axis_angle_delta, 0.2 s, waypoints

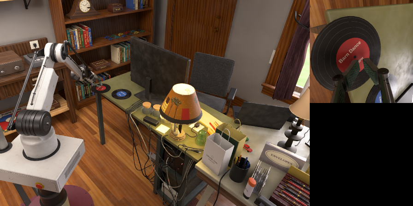R 917 31 39, 48 -33 -81, 67 -46 58, 10. Base. Camera -775 -753 1096, 82 14 -56, 20 -98 5

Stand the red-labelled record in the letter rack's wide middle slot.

position: -4.6 3.3 0.7; rotation: -0.56 -0.83 0.00 19.1; gripper: 3.4
base: 0.0 0.0 0.0
